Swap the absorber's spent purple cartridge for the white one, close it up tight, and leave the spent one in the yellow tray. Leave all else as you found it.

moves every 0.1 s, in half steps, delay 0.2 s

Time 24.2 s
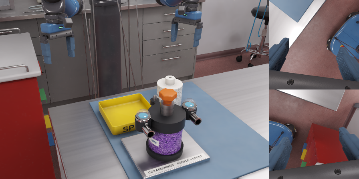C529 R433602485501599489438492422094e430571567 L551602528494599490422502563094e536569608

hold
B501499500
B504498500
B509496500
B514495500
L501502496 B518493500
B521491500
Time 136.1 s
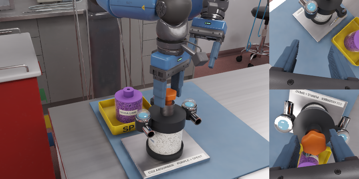C529 R521595404500600500437500422059e475538469 L547587440474583452412500548059e541568539

R500500500500386500500
R500500500500386500500
R500498500500388500500
R500498500500386500500
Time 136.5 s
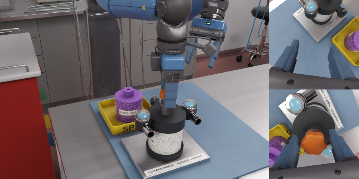C529 R521595404500600500514500401059e475538469 L547587440474583452412500548059e541568539

R500500500500386500500
R498500501500386500500
R498498501500388500500
R500498500500386500500
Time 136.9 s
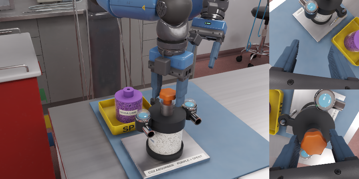C529 R521595404500600500585500447059e475538469 L547587440474583452412500548059e541568539

R500500500500386500500
R499500502500386500500
R499500502500388500500
R500500500500388500500
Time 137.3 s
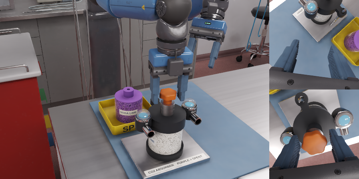C529 R521595404500600500595500531059e475538469 L547587440474583452412500548059e541568539

R500498500500386500500
R500498500500386500500
R500500500500388500500
R500500500500388500500
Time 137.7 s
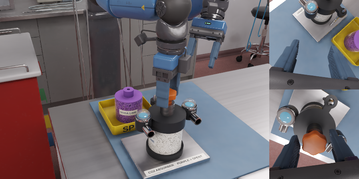C529 R521595404500600500537500593059e475538470 L547587440474583452412500548059e541568539

R500498500500386500500
R499498502500386500500
R499500502500386500500
R500500500500386500500
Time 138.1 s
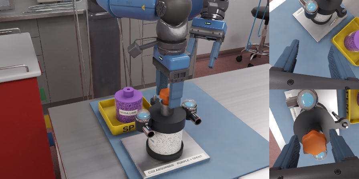C529 R521595404500600500453500588059e475538469 L547587440474583452412500548059e541568539

R500498500498394499500
R500498500498436499500
R499500502500478500500
hold
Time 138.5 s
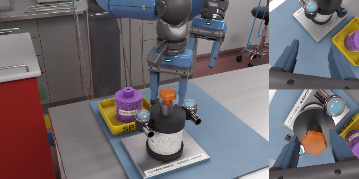C529 R521595404500600500404500528059e475538469 L547587440474583452412500548059e541568539

hold
R500500500500502500470
hold
hold
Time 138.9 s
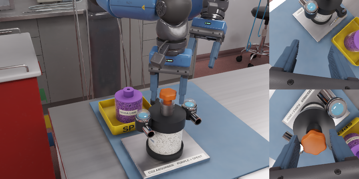C529 R521595404500600500403500524059e475538470 L547587440474583452412500548059e541568539

hold
hold
hold
R500498500500506500500
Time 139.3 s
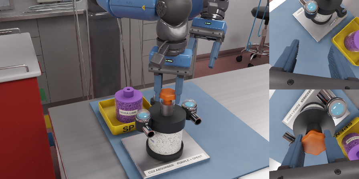C529 R521595404500600500403500524039e475538470 L547587440474583452412500548059e541568539

R500498500500544500500
R500500500500586500500
R500500500500604500500
R500500500500606500500
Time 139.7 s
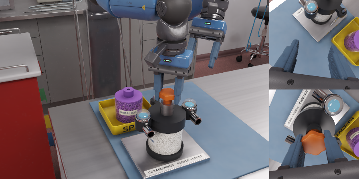C529 R521595404500600500411500546039e475538470 L547587440474583452412500548059e541568539

R500500500500606500500
R500500500500606500500
R500500500500606500500
R500500500500608500500
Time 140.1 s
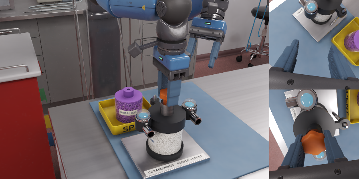C529 R521595404500600500473500596039e475538469 L547587440474583452412500548059e541568539

R500500500500608500500
R500500500500606500500
R500500500500606500500
R500500500500606500500
